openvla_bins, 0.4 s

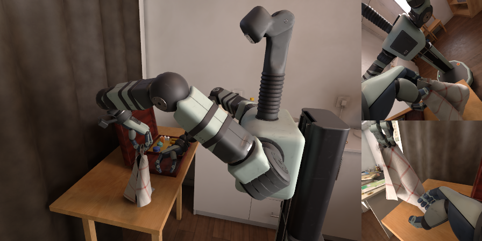R -63 201 924, -10 84 -53, -99 -5 9, 34, tips 13 16 104, 18 63 105, 3 63 105, -10 63 102. L -138 99 778, 0 94 34, -100 2 -4, 1, tips 13 -36 102, 17 -48 104, 4 -50 104, -11 -47 102. Base. Camera 637, 1 -94 -34

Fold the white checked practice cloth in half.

129 134 111 121 138 132 108 128 128 128 128 128 128 128 128 128 128 128 128 132 130 124 128 141 133 0 128 128 128 128 128 128 128 128 128 128 128 128 128 128 128
